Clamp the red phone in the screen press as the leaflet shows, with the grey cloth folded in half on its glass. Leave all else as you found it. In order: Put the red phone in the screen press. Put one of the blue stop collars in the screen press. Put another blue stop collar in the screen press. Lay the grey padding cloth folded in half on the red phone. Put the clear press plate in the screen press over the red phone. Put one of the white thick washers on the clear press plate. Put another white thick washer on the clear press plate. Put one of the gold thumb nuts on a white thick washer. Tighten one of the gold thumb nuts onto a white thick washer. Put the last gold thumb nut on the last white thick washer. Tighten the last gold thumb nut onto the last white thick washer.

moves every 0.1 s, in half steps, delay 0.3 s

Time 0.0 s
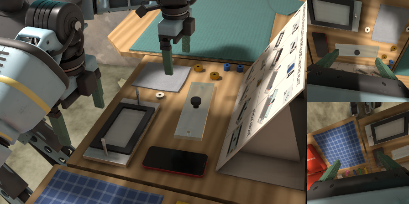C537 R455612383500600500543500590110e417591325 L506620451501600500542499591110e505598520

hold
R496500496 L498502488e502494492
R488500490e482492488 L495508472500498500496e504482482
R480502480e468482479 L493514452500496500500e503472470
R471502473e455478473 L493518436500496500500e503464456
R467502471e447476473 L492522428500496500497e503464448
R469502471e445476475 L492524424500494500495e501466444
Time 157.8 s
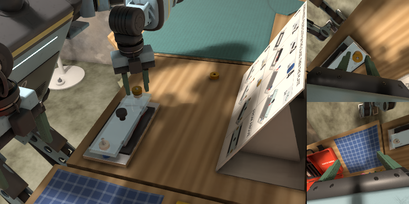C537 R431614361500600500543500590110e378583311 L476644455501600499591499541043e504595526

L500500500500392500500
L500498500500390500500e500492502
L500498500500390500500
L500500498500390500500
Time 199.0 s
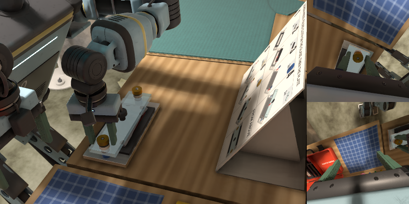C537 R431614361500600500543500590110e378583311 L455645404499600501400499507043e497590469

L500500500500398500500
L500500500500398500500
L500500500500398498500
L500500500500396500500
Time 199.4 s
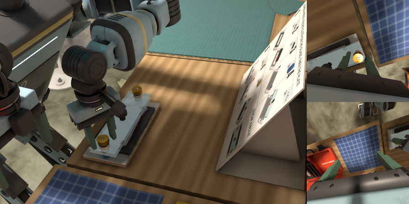C537 R431614361500600500543500590110e378583311 L456644403499600500424499435043e497588469

L500500500500398500500
L500498502500398500500
L500498500500398500500
L500500500500404500500
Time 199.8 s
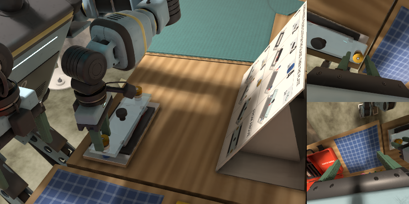C537 R431614361500600500543500590110e378583311 L457644403499600499490499401043e497587469

L500502500500438500500
L500500500
hold
hold
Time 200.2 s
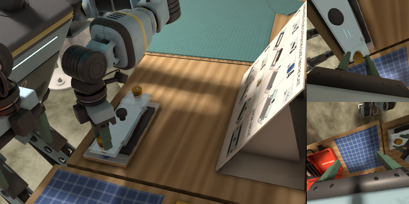C537 R431614361500600500543500590110e378583311 L457644403500600499557499418043e497586470

L500500500500500500495
hold
L500500500500500500495
hold
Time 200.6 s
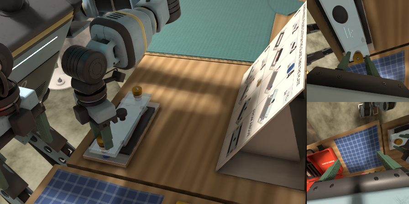C537 R431614361500600500543500590110e378583311 L457644403500600499560499420043e497586470

L500500500500500500495
hold
L500500500500500500495
hold
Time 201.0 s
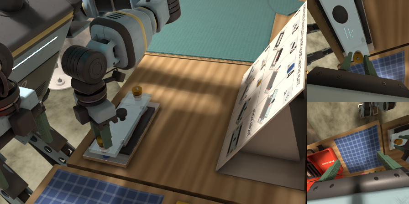C537 R431614361500600500543500590110e378583311 L457644403500600499560499420029e497586470

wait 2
L500500502500546500500
L500500502500592500500e500500500
L500500502500610500500
L498500502500610500500
L498500502500610500500
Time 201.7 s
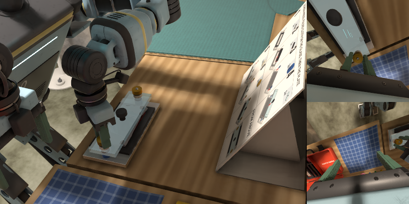C537 R431614361500600500543500590110e378583311 L457644403500600499541499409029e497586470

L498500502500610500500
L498500502500610500500
L498500502500612500500
L498500502502610500500
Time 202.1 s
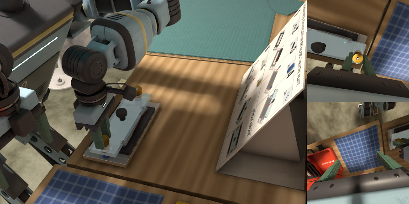C537 R431614361500600500543500590110e378583311 L456644403499600500452499412029e497588469

L498500504502610500500e500500500
L500500504500612500500
L500500504500612500500
L500500504502610500500
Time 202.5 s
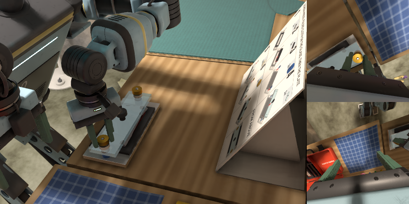C537 R431614361500600500543500590110e378583311 L456644403499600501406499466029e497589469

L500500502502610500500
L500502502500612500500
L502502502500610500500
L502502502500610500500e500498500
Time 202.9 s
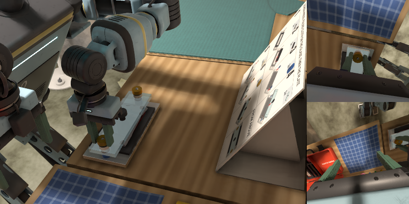C537 R431614361500600500543500590110e378583311 L455644404500600501416499555029e497591469

L502502502500610500500
L502502502500610498500
L502502502500610498500
L502502502500610500500
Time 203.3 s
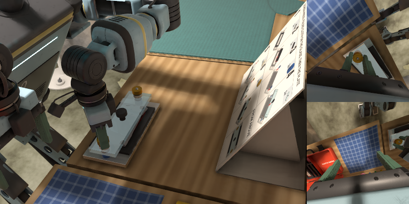C537 R431614361500600500543500590110e378583311 L456644405500600501473499596029e497591469

L502502500502610500500
L502502500500610500500
L502502500500610500500
L502502500500610500500
